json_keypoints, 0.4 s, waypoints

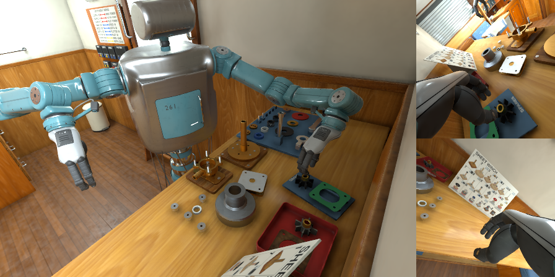R 437 -360 1043, 0 0 -100, 100 -1 0, 33, tips 15 23 125, 24 71 125, 7 71 125. L 610 249 927, 0 -5 -100, -23 97 -5, 33, tips 15 -23 124, 24 -71 125, 7 -71 125. Base. Camera 959 -231 1397, -78 33 -54, 44 89 -9
{"right": {"points": [437.7, -359.4, 1163.1, 410.8, -359.5, 1043.1, 463.9, -359.8, 1043.0], "thumb": [14.8, 22.8, 124.5], "index": [23.7, 71.0, 125.1], "middle": [6.8, 70.9, 125.2]}, "left": {"points": [609.2, 255.0, 1046.4, 603.6, 274.5, 925.2, 615.6, 223.0, 927.9], "thumb": [15.1, -22.7, 124.3], "index": [23.7, -70.8, 125.5], "middle": [6.8, -70.6, 125.3]}, "base": [0.0, 0.0, 0.000]}

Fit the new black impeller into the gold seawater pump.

{"right": {"points": [437.7, -359.6, 1163.0, 410.6, -359.6, 1043.0, 464.1, -359.9, 1042.9], "thumb": [14.9, 22.8, 124.6], "index": [23.7, 71.1, 125.1], "middle": [6.8, 71.0, 125.2]}, "left": {"points": [608.2, 254.5, 1039.4, 602.6, 274.6, 918.2, 615.0, 222.3, 920.9], "thumb": [15.3, -22.8, 124.1], "index": [23.7, -71.3, 125.5], "middle": [6.9, -70.9, 125.4]}, "base": [0.1, -0.2, 0.000]}
